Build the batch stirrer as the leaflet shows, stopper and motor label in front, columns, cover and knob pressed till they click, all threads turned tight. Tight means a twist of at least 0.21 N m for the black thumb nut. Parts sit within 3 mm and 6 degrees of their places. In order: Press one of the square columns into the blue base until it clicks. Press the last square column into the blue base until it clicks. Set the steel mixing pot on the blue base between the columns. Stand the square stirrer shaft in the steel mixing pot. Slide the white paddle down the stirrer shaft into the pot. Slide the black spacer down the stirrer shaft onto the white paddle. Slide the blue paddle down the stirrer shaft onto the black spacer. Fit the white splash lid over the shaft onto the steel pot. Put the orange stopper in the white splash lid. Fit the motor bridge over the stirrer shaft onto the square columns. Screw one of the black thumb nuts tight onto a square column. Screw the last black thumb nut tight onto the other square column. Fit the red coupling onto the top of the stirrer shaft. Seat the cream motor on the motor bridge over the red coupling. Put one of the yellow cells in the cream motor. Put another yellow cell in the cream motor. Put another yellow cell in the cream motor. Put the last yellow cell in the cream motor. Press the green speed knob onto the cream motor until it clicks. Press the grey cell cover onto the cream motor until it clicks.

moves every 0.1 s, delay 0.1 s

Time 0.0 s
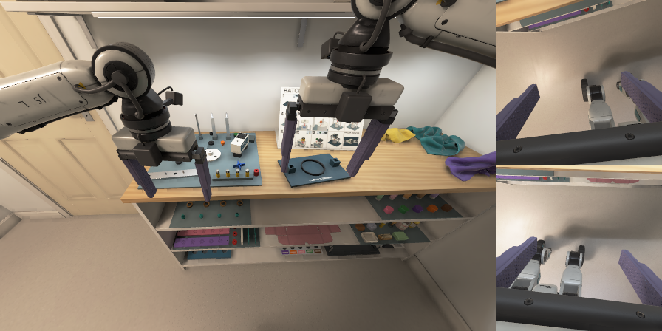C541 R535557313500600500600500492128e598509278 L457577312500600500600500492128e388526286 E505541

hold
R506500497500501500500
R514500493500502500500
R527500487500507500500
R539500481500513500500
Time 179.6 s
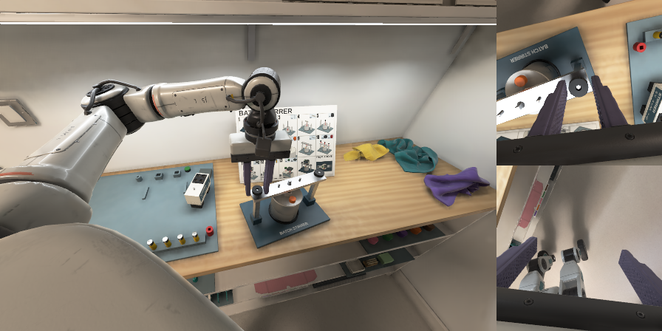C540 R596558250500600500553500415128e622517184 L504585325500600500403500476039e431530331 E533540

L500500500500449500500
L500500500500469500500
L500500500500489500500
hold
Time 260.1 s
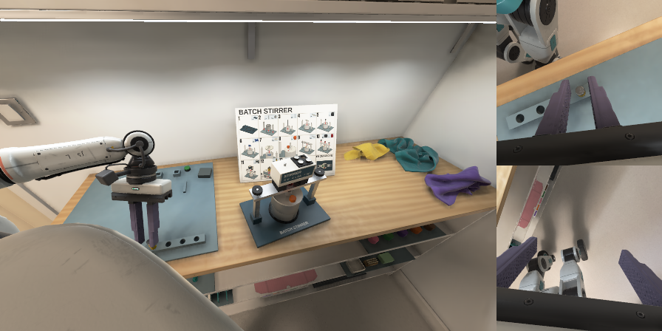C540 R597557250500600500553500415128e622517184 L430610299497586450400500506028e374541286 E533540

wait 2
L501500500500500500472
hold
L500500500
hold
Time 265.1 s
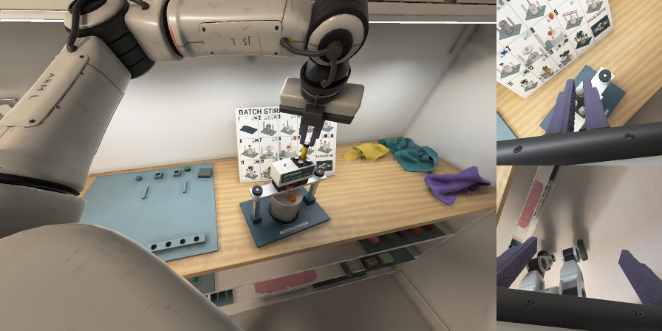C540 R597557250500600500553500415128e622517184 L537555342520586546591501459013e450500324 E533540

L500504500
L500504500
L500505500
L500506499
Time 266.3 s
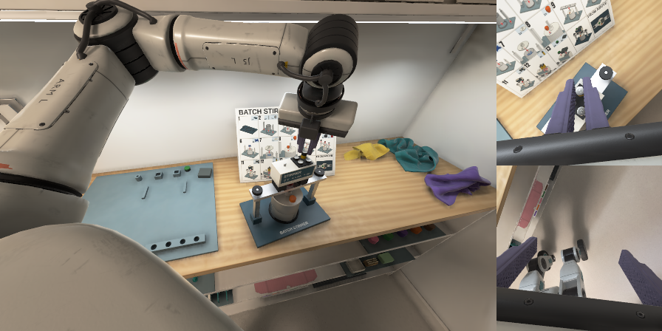C540 R597557250500600500553500415128e622517184 L537562342520586546591501458013e450503326 E533540

L500506500
L500505500
L500505500
hold
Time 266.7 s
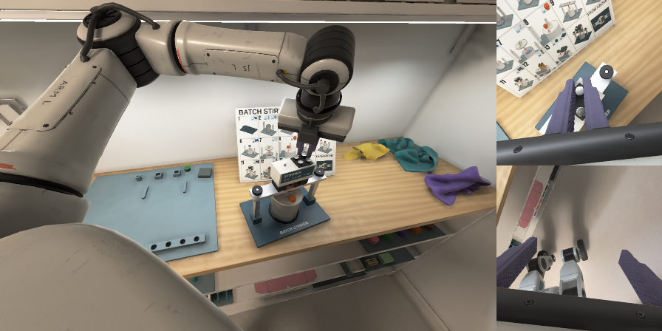C540 R597557250500600500553500415128e622517184 L537564342520586546591501459013e450504326 E533540

hold
L499500500500500501527
hold
hold
hold
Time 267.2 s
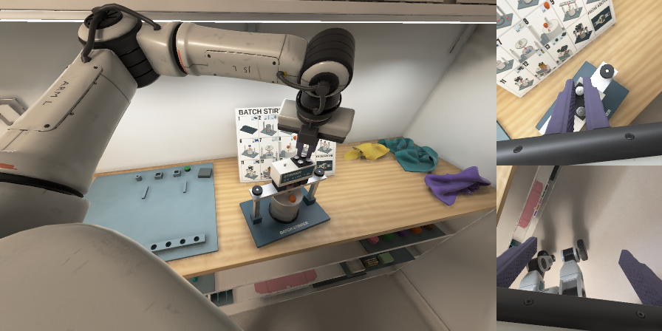C540 R597557250500600500553500415128e622517184 L537565342520586546591502459023e450504326 E533540

L501500501
L504499507
L507498516
L506500523
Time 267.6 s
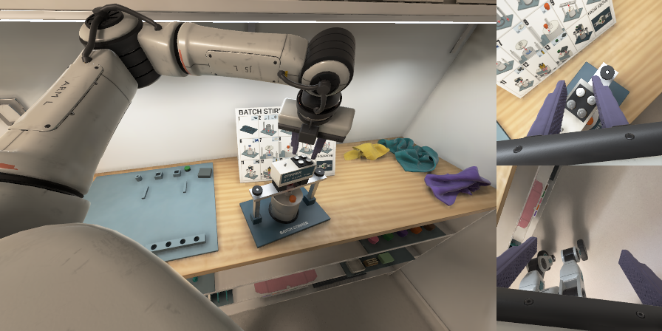C540 R597557250500600500553500415128e622517184 L538565343520586546591502458040e451505326 E533540

L501502526
L487508530
L472516534e469511505
L459522532e458513504
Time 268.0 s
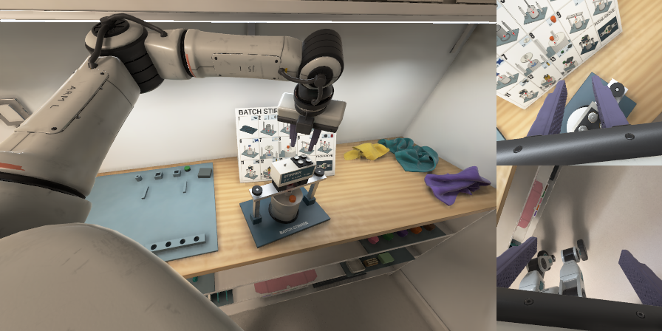C540 R596557250500600500553500415128e621517184 L537566355519587546591502459040e449508328 E533540

L451524527
L447525520
L445525515500499500500
L443524513502494499500
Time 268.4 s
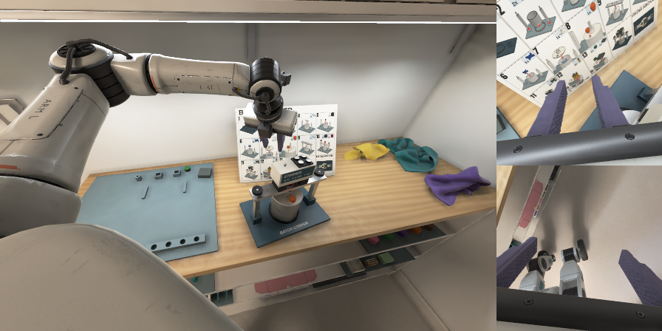C540 R597557250500600500553500415128e622517184 L516577367520586546591501458040e428515328 E533540

L442524512504488498500
L442523514505484498500
L442522517506482498500
L442522518506483499500e469513482
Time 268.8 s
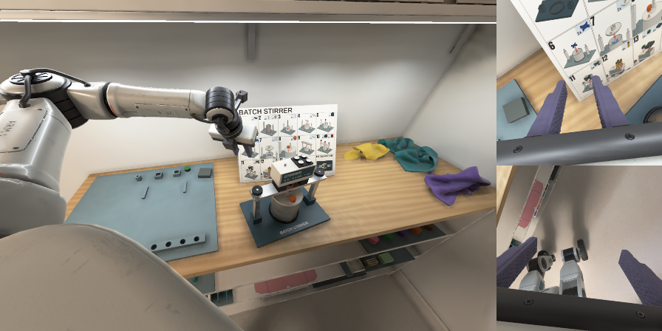C540 R597557250500600500553500415128e622517184 L491587373515583553596500473040e407524322 E533540

L442521519505485499500
L443521519503491500500
L444523517
L444524517500499500500
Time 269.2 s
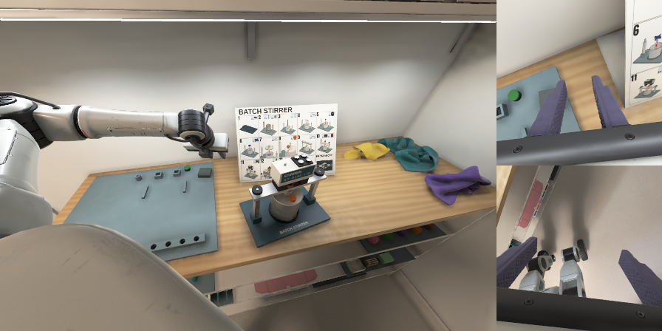C540 R596557250500600500553500415128e621517184 L465597381504579561600500494040e393531313 E533540

L445524517
L449522515
L455519513
L466515510
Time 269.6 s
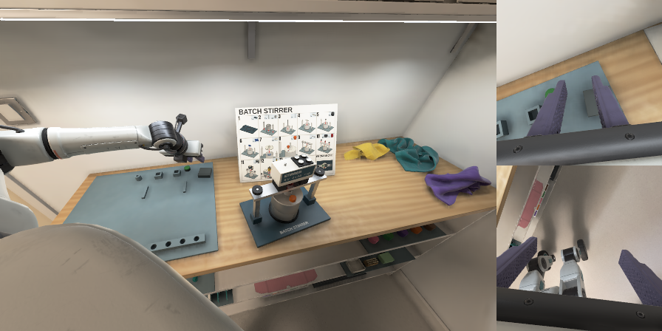C540 R597557250500600500553500415128e622517184 L441607388504579561600499494040e382537300 E533540

L477510507
L488506503
hold
hold
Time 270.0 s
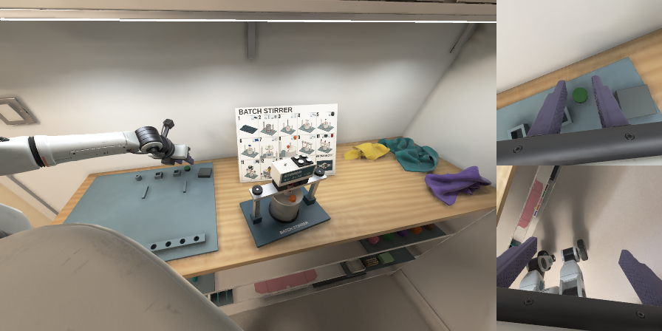C540 R597557250500600500553500415128e622517184 L430612391504579561600499494040e379538296 E533540

hold
L500506500
L500513500
L499516500500500501500
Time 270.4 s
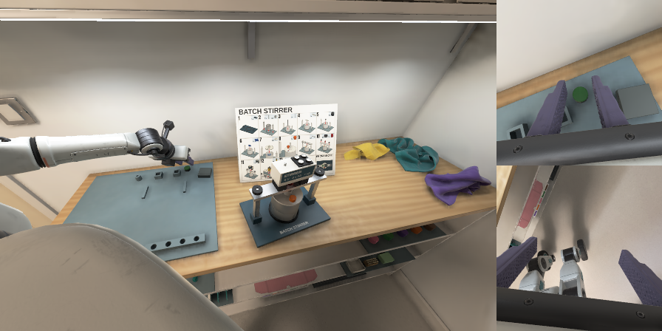C540 R597557250500600500553500415128e622517184 L429614391504579561600500494040e379538296 E533540

L499514500
L500508499
hold
hold
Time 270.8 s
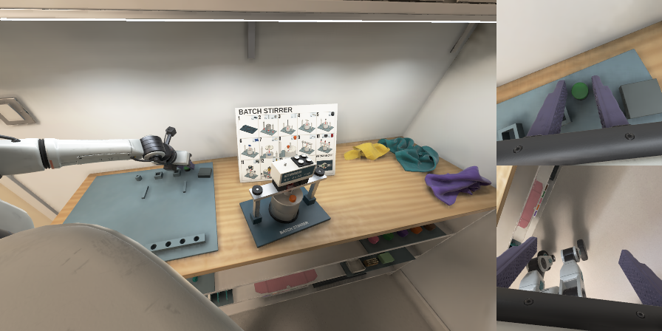C540 R597557250500600500553500415128e622517184 L429619391503579561600501494040e380538298 E533540

hold
L500500500500500500460
hold
hold
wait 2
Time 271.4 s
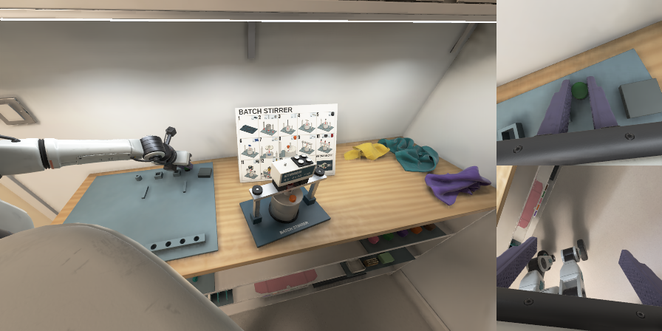C540 R597557250500600500553500415128e622517184 L429619391503579561600501494025e380538298 E533540

hold
L500498500
L503489499
L508479496
L520470489500501500500
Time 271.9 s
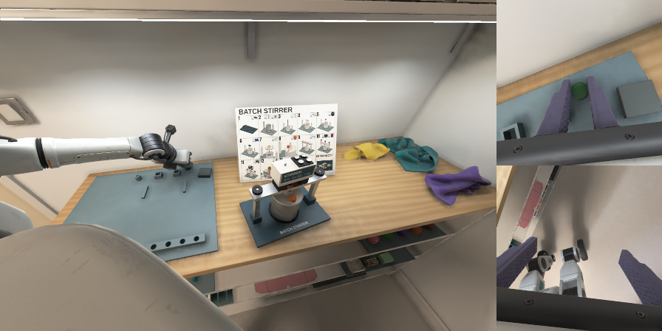C540 R597557250500600500553500415128e622517184 L430616390503579561600500494025e380538297 E533540

L534465481500503500500
L545463476500509500500
L551464473500516500500
L553465471500521500500
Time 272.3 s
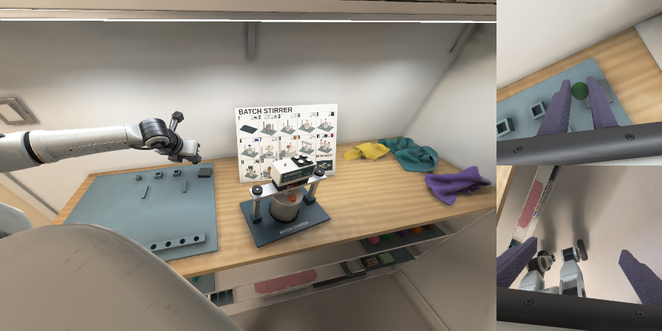C540 R597557250500600500553500415128e621517184 L446600382509579561599500484025e379537297 E533540

L554466469499525500500
L555466468499526500500
L555466468500526500500
L555467467500526499500
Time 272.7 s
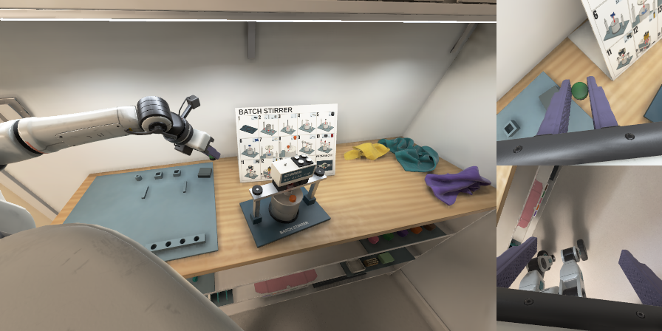C540 R597557250500600500553500415128e622517184 L470584368530579554586501450025e381536299 E533540

L554467466499526499500e515486518
L553467466499526500500e520480520
L553468466500526500500
L554469466500525499500
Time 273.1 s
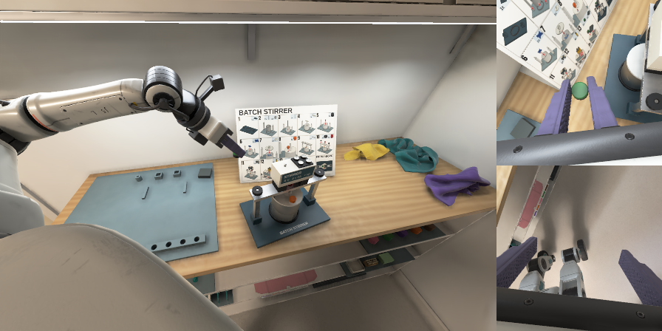C540 R597557250500600500553500415128e622517184 L494570353548579537560501420025e388530308 E533540

L553472465499522499500
L550478468500514500500
L545486471500506500500e534476518
L532497478500502499500
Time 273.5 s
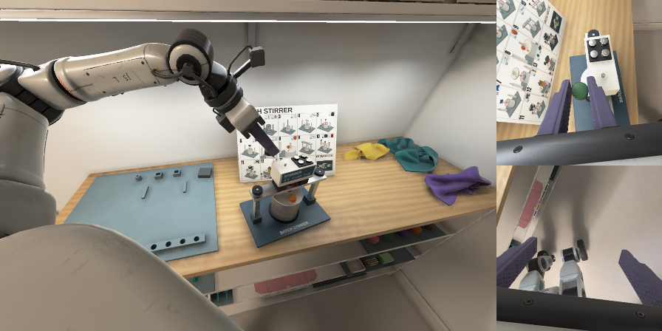C540 R597557250500600500553500415128e622517184 L517559338556580523537501407025e403520318 E533540

L519506486
L508506494
L502502499
hold
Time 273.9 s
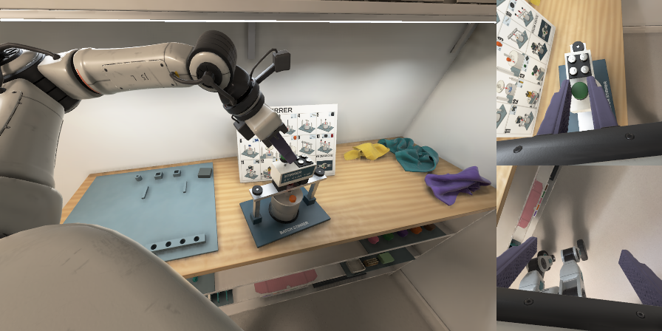C540 R596557250500600500553500415128e622517184 L524560333557579522536501407025e411515322 E533540

hold
L499501499500500499500
L498502498501500498500
L497502498501500498500
L498503499
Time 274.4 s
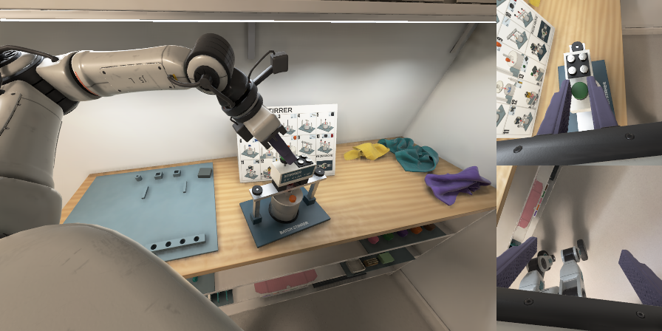C540 R597557250500600500553500415128e622517184 L524561332558578523536500407025e410516322 E533540

L500503500
L503503501
L504503501
L502504501
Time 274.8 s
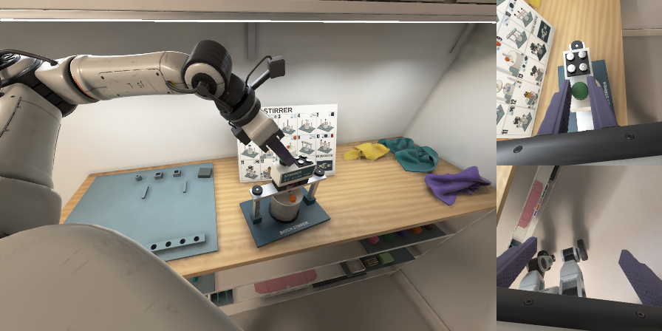C540 R597557250500600500553500415128e622517184 L524562332559578523536500407025e409517322 E533540

L500505500
L500506500
L500507500
L500506500
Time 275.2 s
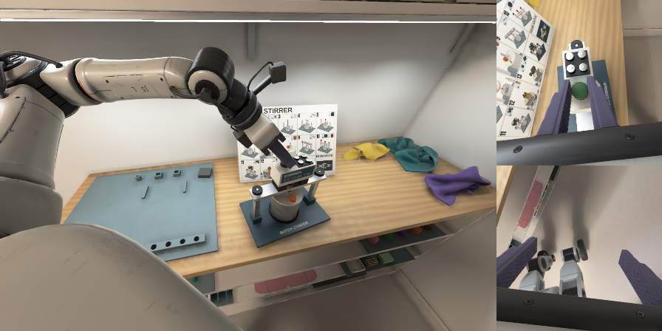C540 R597557250500600500553500415128e622517184 L524564332559577523536500407025e410517322 E533540

L499508500
L499510500
L499513500
L500514500
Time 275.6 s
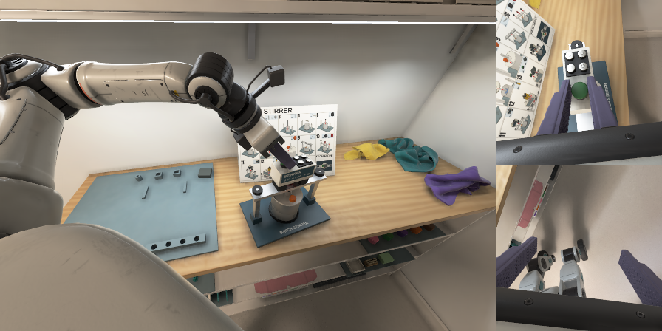C540 R597557250500600500553500415128e622517185 L525565333560576524536501407025e409518322 E533540

L499517500
L499519500
L500501501499500502500
hold
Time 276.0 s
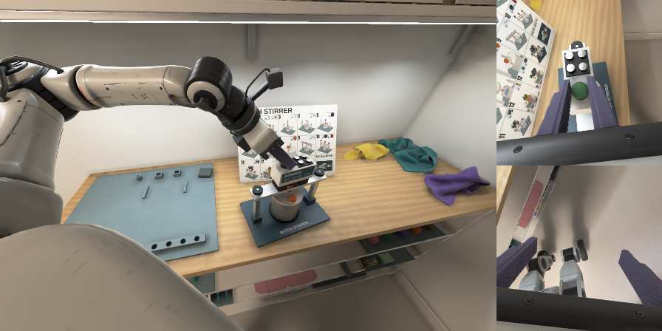C540 R597557250500600500553500415128e622517185 L525565333561575524536501407025e409519322 E533540

hold
hold
hold
hold
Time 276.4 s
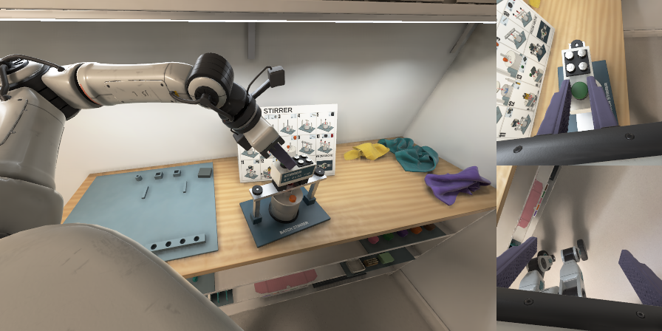C540 R597557250500600500553500415128e622517184 L524565333560577524535501406025e409519322 E533540

L500500499499500501537
hold
hold
hold
hold
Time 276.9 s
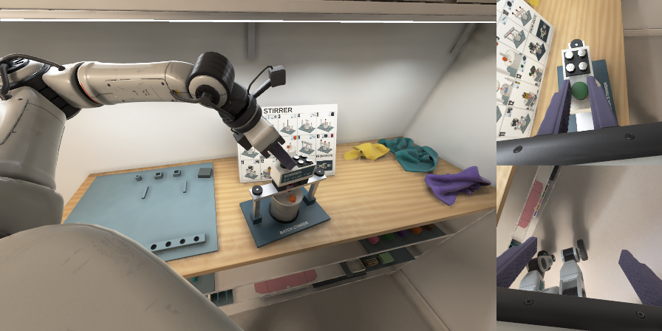C540 R597557250500600500553500415128e622517184 L524565332559577523536501407025e410518322 E533540

L499500500
hold
hold
L498497500
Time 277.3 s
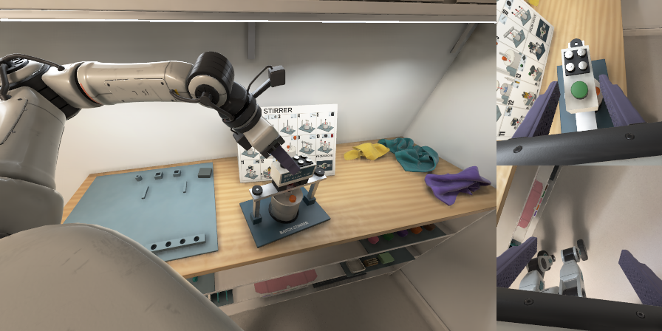C540 R597557250500600500553500415128e622517184 L524565332559577523535501406062e410518322 E533540

L494490499
L484486501500496501500
L470488507499489503500
L459497515497479505500
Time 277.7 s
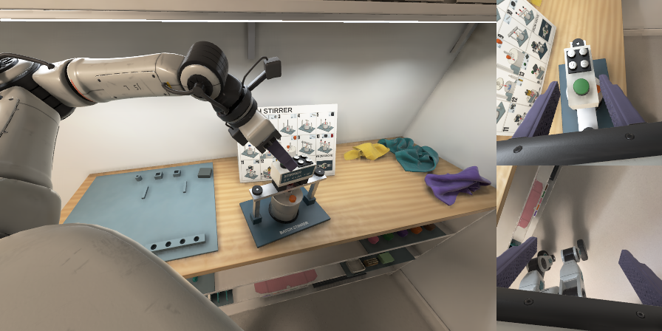C540 R596557250500600500553500415128e622517184 L521561332558578524538501407062e407518320 E533540

L453508522495467507500e492494493
L452518526493458509500e503492500
L455525526492455509500e511493506
L459530526491454507500
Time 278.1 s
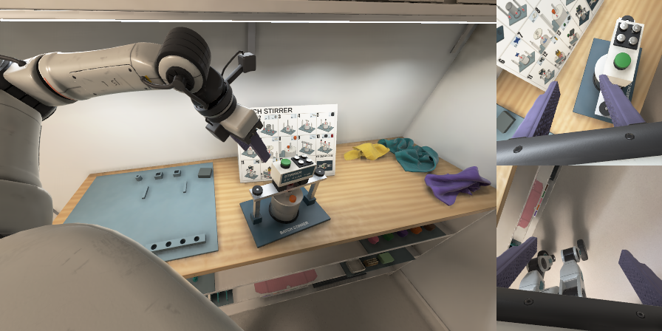C540 R597557250500600500553500415128e622517184 L501564341535585540575500434062e403517318 E533540

L462532525490454505500
L464533524489455503500
L466533523489455501500
L468533522490455499500e506506505
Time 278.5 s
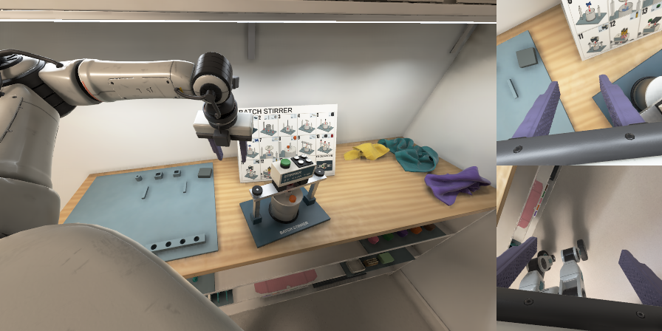C540 R596557250500600500553500415128e622517184 L484577352500593538600501498062e409517321 E533540

L470532523491455497500
L472531524491455495500
L472530525492456493500
L472528526494456492500
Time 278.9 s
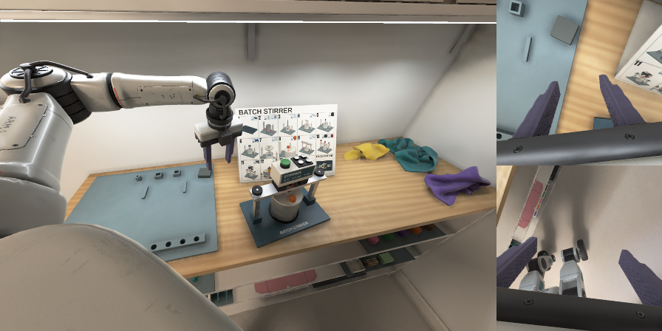C540 R597557250500600500553500415128e622517184 L470592362484598516578502563062e411522324 E533540

L473527527496456491500
L473526527498460491500
L473527526500467492500e491508496
L476525521501476494500e493506497
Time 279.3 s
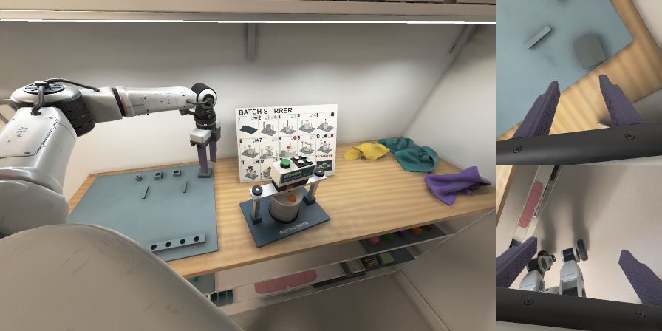C540 R597557250500600500553500415128e622517184 L458604374493600499522502597062e409528323 E533540

L483520514501488497500e496506498
L491514507501496499500e499505500
L497505503e499502500
Le499501500
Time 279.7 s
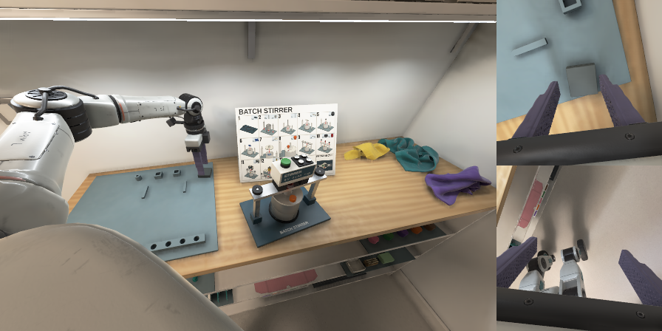C540 R597557250500600500553500415128e622517184 L450613381499600498499502600062e407530323 E533540

L500500500
hold
L501503501
L502510502501501499500
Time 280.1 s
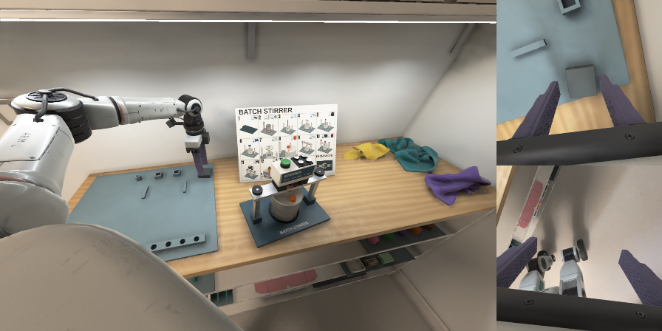C540 R596557250500600500553500415128e622517184 L450614381499600499499501600062e407531322 E533540

L502515502
L501516501
L501513501
L500507500
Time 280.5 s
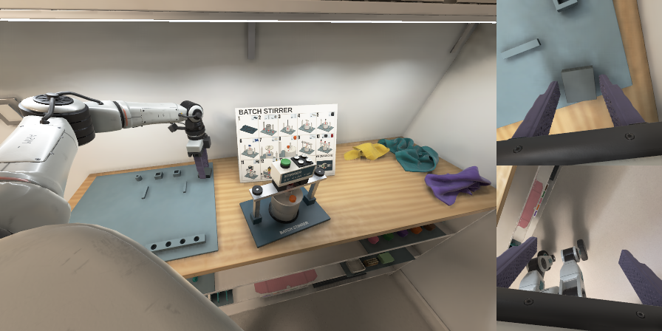C540 R597557250500600500553500415128e622517184 L450619382500600500499500600062e408532323 E533540

hold
hold
hold
L500499500500500500460
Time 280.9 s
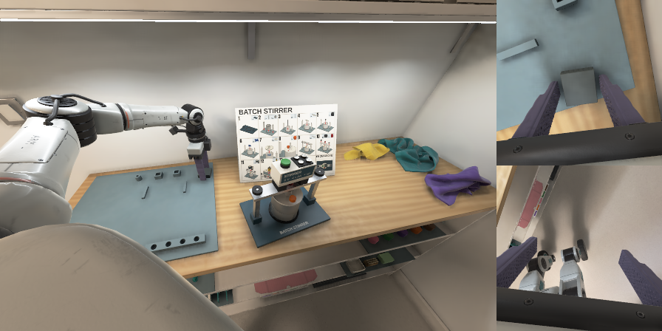C540 R597557250500600500553500415128e622517184 L450621382500600500500500600062e408533323 E533540

L500500500500500500460
L500500500500500500460
L500500500500500500460
L501500500500500500490
L501500500500500500490
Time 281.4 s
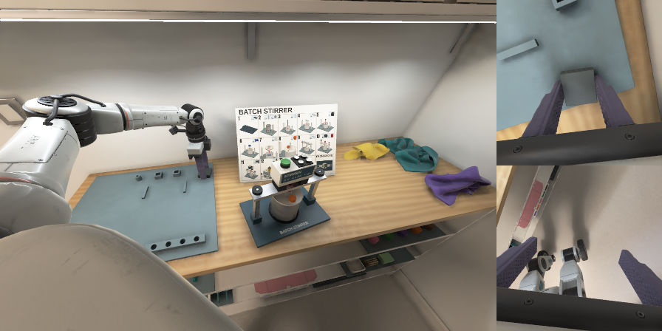C540 R597557250500600500553500415128e622517184 L450621382500600500500500600047e408533323 E533540

L501496499500500500490
L501489497
L504480490
L509473479
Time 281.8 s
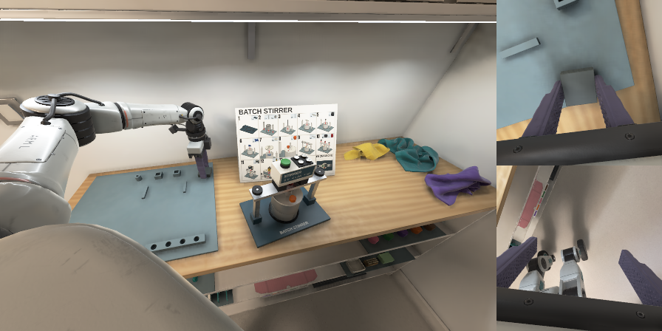C540 R597557250500600500553500415128e622517184 L451619381500600500500500600047e407532323 E533540

L514466469
L518460462
L519456458499499500500
L519455457499497500500
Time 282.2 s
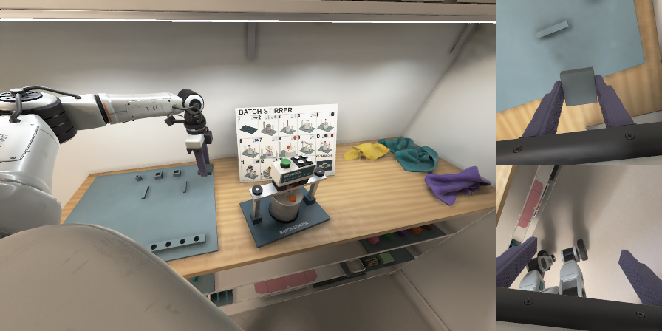C540 R597557250500600500553500415128e622517184 L457604368500600501500499600047e401529318 E533540

L519455457498496500500e497487496
L520455457498495500500
L520455457499495500500
L520455458499495500500
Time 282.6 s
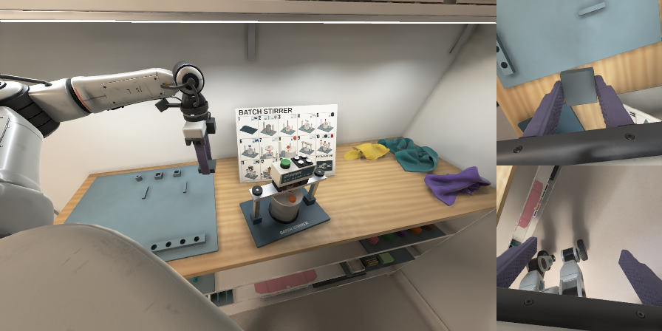C540 R597557250500600500553500415128e622517184 L465584350500600501494499600047e398524316 E533540

L520454458498495500500
L521452459498495501500e516473504
L522451461498494501500
L524451464499494500500
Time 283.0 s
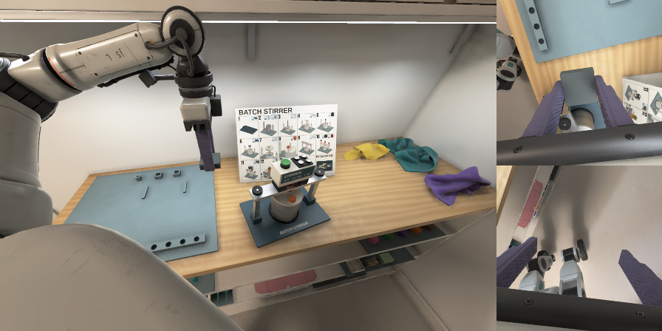C540 R597557250500600500553500415128e622517184 L474563331500600501486499599047e403516317 E533540

L528454468499495500500
L534461475499496500500
L542473483499496500500e540470501
L550488492499495499500e545475502
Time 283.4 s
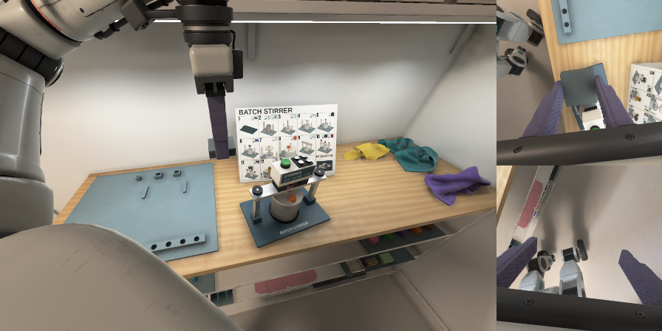C540 R597557250500600500553500415128e622517184 L486543318499600501478499598047e416501319 E533540

L556502501500495499500e548484504
L559514509500495499500
L558522517500495499500
L553528524500495499500
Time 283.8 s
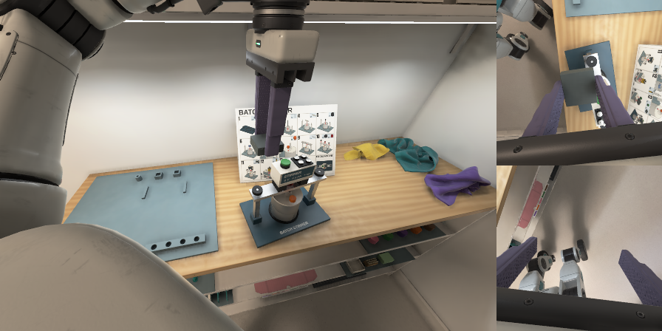C540 R597557250500600500553500415128e622517184 L510543317499600500471500596047e438494320 E533540

L545532529501496499500
L535532531
L525527529501499498500
L516521524
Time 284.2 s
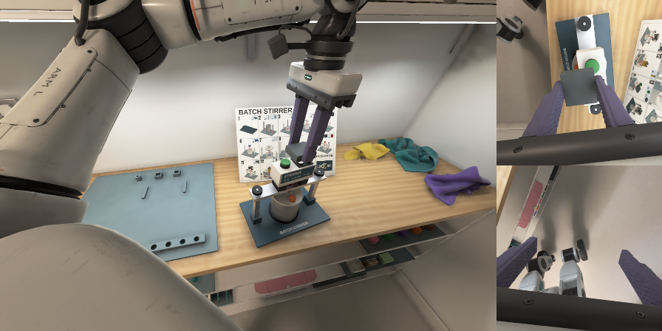C540 R596557250500600500553500415128e621517184 L530556329498600499465500594047e457499323 E533540

L508514517
L503506508
hold
hold
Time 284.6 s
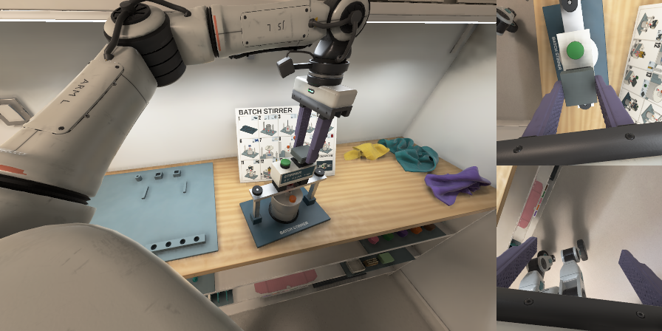C540 R596557250500600500553500415128e622517184 L535562336500600500465500594047e461503324 E533540

hold
hold
L499501501500500501500
L499503501
L500505500
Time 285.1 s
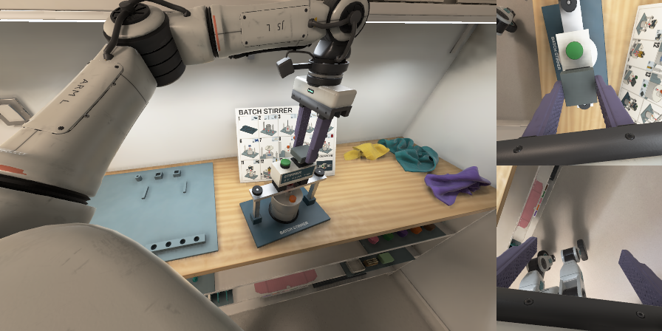C540 R597557250500600500553500415128e622517184 L534562336499600500465500594047e461503324 E533540

L500506500
L500506500
L500506500e499500500
L500506500e499500500
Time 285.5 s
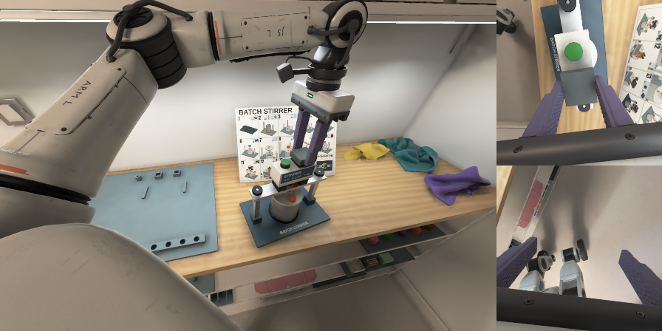C540 R597557250500600500553500415128e622517184 L534564336499600500465500594047e461504324 E533540

L500505500e499500500
L500505500
L500505500
L500507500
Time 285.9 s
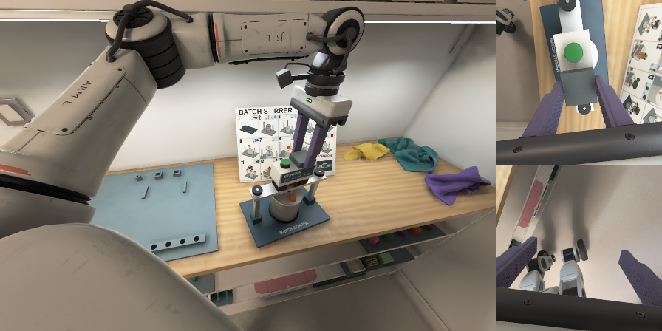C540 R597557250500600500553500415128e622517184 L534566336499600500465500594047e461504324 E533540

L500510500
L500512500
L500515500
L499516500
